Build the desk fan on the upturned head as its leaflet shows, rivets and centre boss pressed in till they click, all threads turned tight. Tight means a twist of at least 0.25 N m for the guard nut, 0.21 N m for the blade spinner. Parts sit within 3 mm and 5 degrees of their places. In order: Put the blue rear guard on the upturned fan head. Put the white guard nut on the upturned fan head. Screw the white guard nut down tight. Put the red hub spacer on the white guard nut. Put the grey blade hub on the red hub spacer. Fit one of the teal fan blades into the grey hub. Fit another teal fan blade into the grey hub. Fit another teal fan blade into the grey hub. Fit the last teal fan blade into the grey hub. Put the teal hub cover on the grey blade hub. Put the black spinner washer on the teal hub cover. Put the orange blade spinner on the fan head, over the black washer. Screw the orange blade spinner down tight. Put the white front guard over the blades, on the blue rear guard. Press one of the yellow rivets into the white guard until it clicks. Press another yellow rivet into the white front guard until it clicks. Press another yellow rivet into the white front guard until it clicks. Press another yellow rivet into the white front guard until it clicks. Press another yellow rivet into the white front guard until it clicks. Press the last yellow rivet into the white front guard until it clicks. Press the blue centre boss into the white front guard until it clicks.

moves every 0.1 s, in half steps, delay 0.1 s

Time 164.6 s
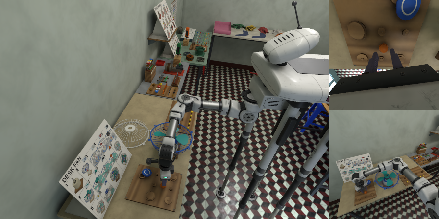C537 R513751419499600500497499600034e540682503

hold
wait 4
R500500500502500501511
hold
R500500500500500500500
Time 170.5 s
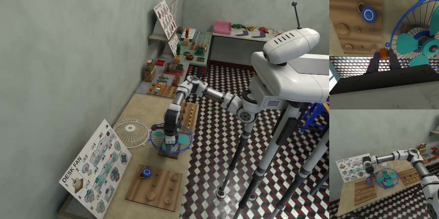C537 R518719451499600499496501600028e552666534

R516474604
R516482604
R515494595
R514506581
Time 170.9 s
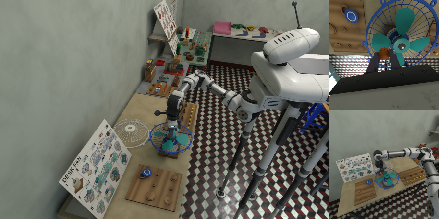C537 R522713475499600499496501600028e569665554

R508522553
R504528527
R501520508
R500506503500500500500
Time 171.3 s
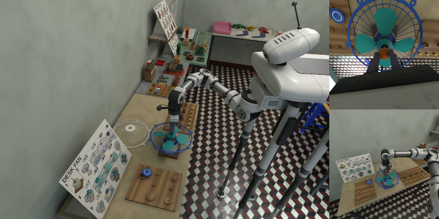C537 R523718485500600499496501600028e574668560

R500500500
hold
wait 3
R500502500
R500506500
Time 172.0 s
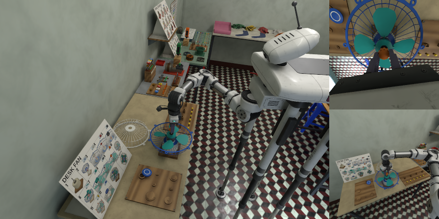C537 R523718485500600499497501600028e574668560

R500510500
R500510500498500499500
R500510500
R500510500
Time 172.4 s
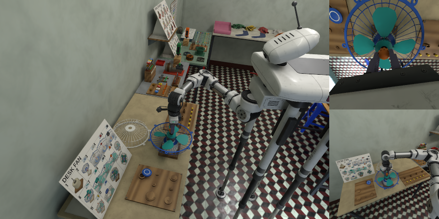C537 R523720485500600499496501600028e574669560

R500510497
R498508499
R500508500
R500510500
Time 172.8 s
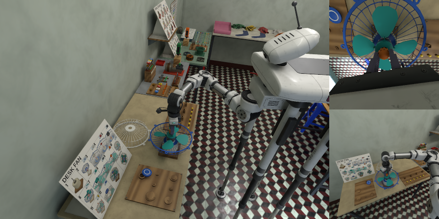C537 R523722485500600499497501600028e573670560

R500508500
hold
hold
R500504500500522500500
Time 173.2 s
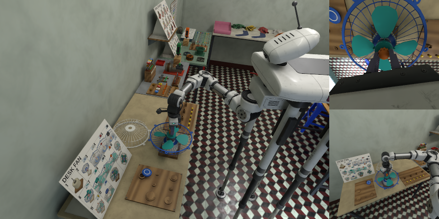C537 R523722485500600499497501600028e573671560

R500504500500560500500
R500504500500588500500
R500502500500598500500
R500504500501600498500
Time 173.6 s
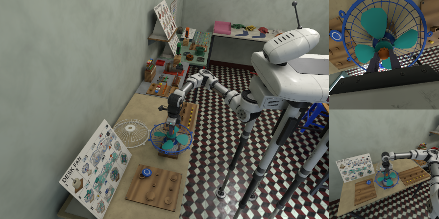C537 R523722485500600499548501588028e574668560

R500502500501600498500
R500502500501600498500
R502502501500600497500
R502502501500600497500
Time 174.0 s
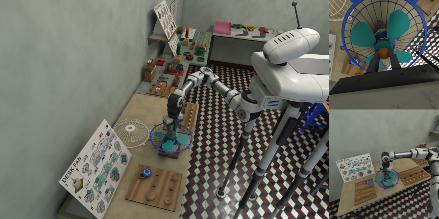C537 R523722485499600499591501542028e574664559

R502502501501600498500
R502504501501600498500
R502504501500600497500
R503504503500598497500
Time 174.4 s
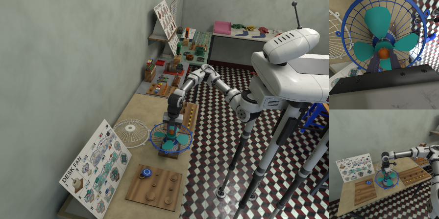C537 R523722485499600499596501472028e575659559

R503502503500598497500
R503502503501600496500
R504504501501600496500
R504504501500600497500
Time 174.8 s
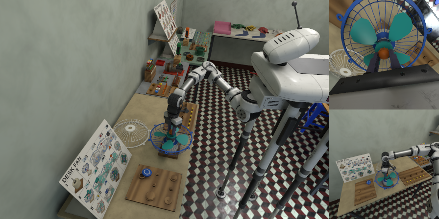C537 R523723485499600499546499411028e576652557

R504504501500600497500
R504504501500598497500
R504504501500598497500
R504504501500600497500
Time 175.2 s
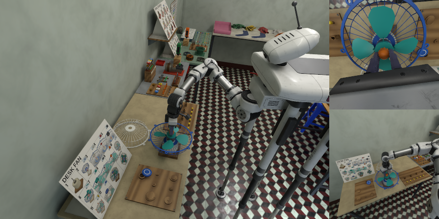C537 R523723485499600499485499401028e577647555

R504504501500600497500
R504502501500598497500
R504502501500598497500
R503504500500600497500
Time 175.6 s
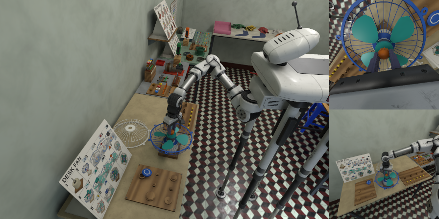C537 R523723485499600499418499442028e579638551

R503504500500600497500
R503502500500600497500
R503502500500594497500
R503502500500562497500
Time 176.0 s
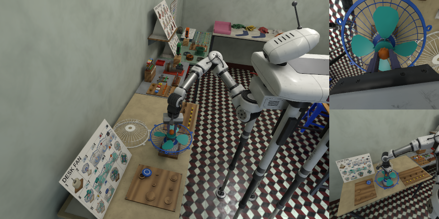C537 R523723485499600499400499502028e580632548

R503502500500526497500
hold
hold
R500500500500500500500
hold
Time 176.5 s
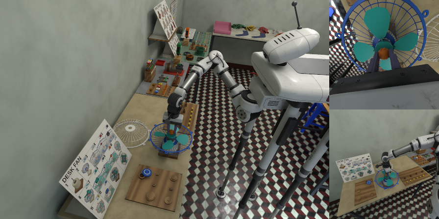C537 R523723485499600499402499521028e581631547

hold
hold
R500500500500500500511
hold
hold
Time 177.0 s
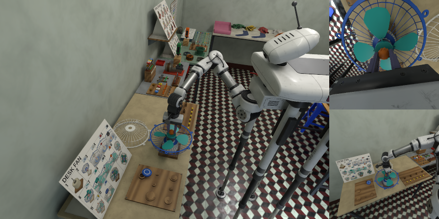C537 R523723485499600499402499522028e581632547

hold
R500500500500498500500
R501502498500464497500e488544527
R501502498500418497500e477608559
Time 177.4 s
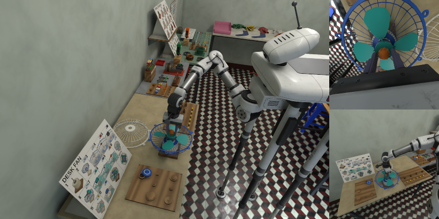C537 R523723485499600499402499519039e580635549

R500504500500392500500e478612555
R499502502499384502500
R501500498499382502500
R501500498499382502500
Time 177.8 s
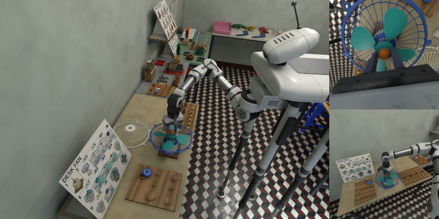C537 R523723485500600498417499445039e577652557

R500502500500382503500
R500500500500382503500
R500500500500382500500
R500500500500382500500e494538508
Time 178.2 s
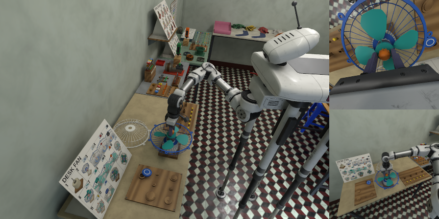C537 R523723485500600499476499403039e576657558

R498502499499382502500
R498500499499382502500
R500500500500382500500
R501500498500382500500
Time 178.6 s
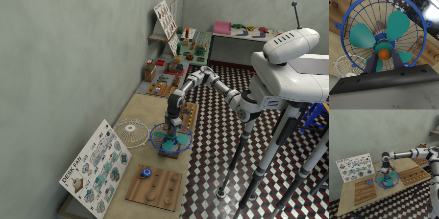C537 R523723485500600499566499425039e574665559

R501500498499382502500
R500500500499382502500
R500500500499384502500
R500500500499384502500
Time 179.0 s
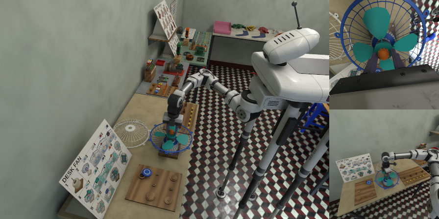C537 R523723485500600499599500490039e574668560

R500500500500382503500
R500500500502382501500
R500500500500382500500
R500502500500382500500
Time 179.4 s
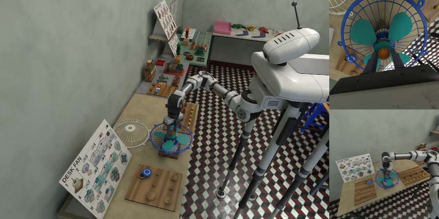C537 R523723485500600499566501575039e573673560

R500500500499382502500e497526500
R500500500499382502500
R500500500500382500500
R500500500502384501500
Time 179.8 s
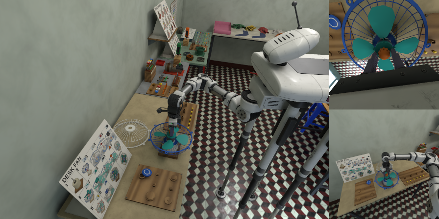C537 R523723485500600498486502599039e572677560

R500500500500416500500
R500500500500462500500
hold
hold
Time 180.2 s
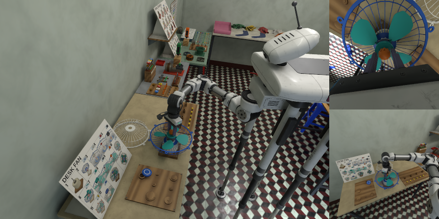C537 R523723485500600499441501581039e572678560

R500500500500500500461
hold
hold
hold
hold
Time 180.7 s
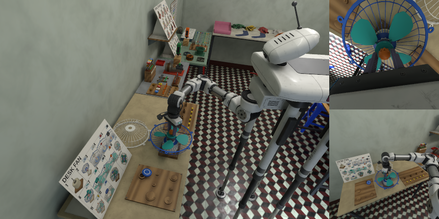C537 R523723485500600499441501581029e572678560

hold
R501500498500514500500
R501500498500552500500
R501500498500590500500
